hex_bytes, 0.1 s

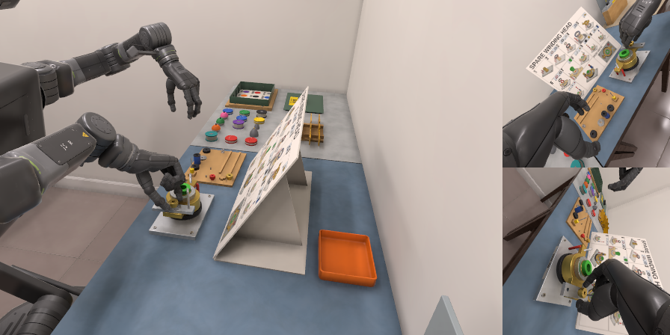R -160 450 627, 45 87 -22, 47 -2 88, 14, tips 15 26 125, 15 67 126, 6 43 74, -10 40 66, -21 39 59. L -192 372 976, 0 100 0, -82 0 57, 61, tips 15 -9 124, 24 -85 126, 6 -85 125, -10 -40 66, -21 -40 59. Base. Camera 533, 2 50 87, 100 -3 0

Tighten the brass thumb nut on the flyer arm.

80A7FE80373E8076B6D9C8008008008008008008008008008008008008008008008008008008008008005D9800800800800800800800800800800800800800800800800800800
